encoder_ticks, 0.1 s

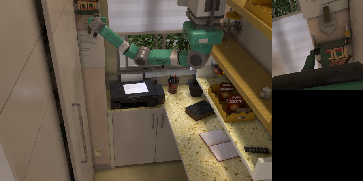R joints -57 71 -22 66 -50 -92 -133, 447 571 1688, 98 0 -18, 0 100 0, 17. Torso joints 528. Base. Camera -1381 561 2374, 81 -11 -58, -13 -99 1
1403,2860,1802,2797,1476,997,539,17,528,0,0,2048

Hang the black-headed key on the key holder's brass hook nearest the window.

1405,2896,1832,2735,1513,1007,541,0,528,0,0,2048
